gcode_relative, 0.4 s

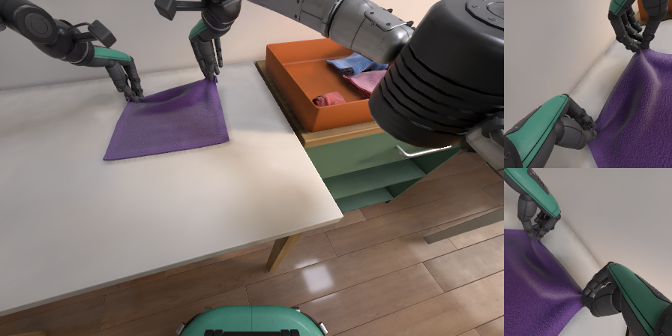R 732 116 852, 4 1 -100, 80 60 4, 0, tips 15 40 124, 16 57 125, 4 53 126, -13 48 122, -27 50 109. L 689 309 818, 3 -1 -100, -99 14 -3, 0, tips 15 -35 125, 22 -51 126, 4 -50 126, -13 -46 121, -27 -49 109. Base. Head 0 32. Camera 244 0 1088, 60 0 -80, 0 -100 0

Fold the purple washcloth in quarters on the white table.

T2 G91 G1 X0.1 Y-0.3 Z8.1 A-0.1 B-0.1 C0.0 S0.0
T2 M100 (thumb) 0.5 -2.9 -2.6
T2 M100 (index) 0.0 1.9 -1.1
T2 M100 (middle) 0.1 0.9 -0.7
